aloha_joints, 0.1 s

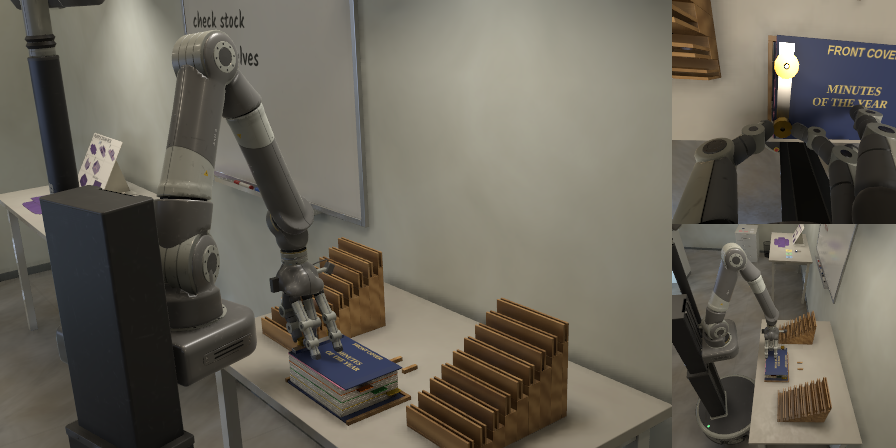R joints -24 20 -18 142 2 25 96, 385 26 114, -2 -5 -100, -24 -97 6, 21, tips 0 -25 176, 30 95 177, 0 19 177, -30 99 175. Torso joints 806. Base. Camera -777 -1152 861, 71 64 -28, 66 -75 -6
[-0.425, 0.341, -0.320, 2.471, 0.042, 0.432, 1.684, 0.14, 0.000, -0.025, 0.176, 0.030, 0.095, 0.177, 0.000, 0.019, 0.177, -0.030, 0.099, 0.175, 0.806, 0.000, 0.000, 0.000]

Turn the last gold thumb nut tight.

[-0.516, 0.363, -0.431, 2.454, 0.155, 0.481, 1.996, 0.04, 0.000, -0.016, 0.173, 0.030, 0.095, 0.177, 0.000, 0.010, 0.173, -0.030, 0.100, 0.175, 0.807, 0.000, 0.000, -0.001]
